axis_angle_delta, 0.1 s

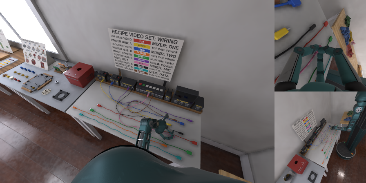R 248 -327 40, -59 -62 -52, -81 41 43, 1, tips 0 -13 152, 1 1 146, -11 6 152. Base. Head -18 50. Camera 103 -23 794, 62 -20 -76, -30 -95 0

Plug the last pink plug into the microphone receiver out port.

position: 0.0 0.0 0.1; rotation: -0.24 0.46 -0.85 0.1; gripper: 0.0; thumb: 0.0 1.1 -0.5; index: -0.2 -0.1 -0.1; middle: 1.4 -0.8 -0.8
base: 0.0 0.0 0.0
